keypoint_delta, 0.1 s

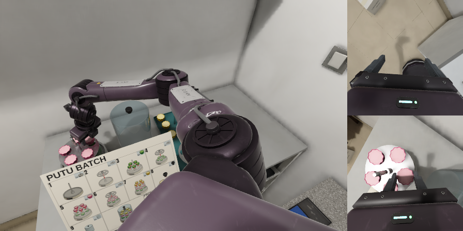R -372 599 460, -30 94 17, 47 -1 89, 45. L -564 663 -123, -10 99 4, 40 0 92, 110. Base. Head -66 45. Camera 747, 0 70 71, 100 0 0

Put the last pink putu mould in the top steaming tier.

R500505502503500504497501494 L499500500 B500500500
